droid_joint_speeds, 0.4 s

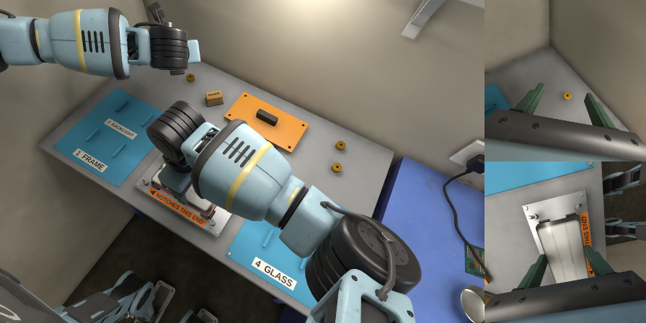R joints 65 8 -87 93 54 -90 -6, 339 31 62, -2 -1 -100, -100 -1 2, 72. L joints 68 28 -78 81 16 -85 -82, 599 251 117, 55 45 -71, 64 -77 2, 77. Torso joints 499. Base. Camera 183 -156 624, 42 19 -89, 50 -87 4

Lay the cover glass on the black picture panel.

[-0.06, 0.00, -0.07, -0.10, -0.08, 0.19, 0.00, 0.40, 0.00, 0.00, 0.00, -0.01, 0.00, 0.00, 0.00, 0.30, 0.001, 0.000, 0.000, 0.000]
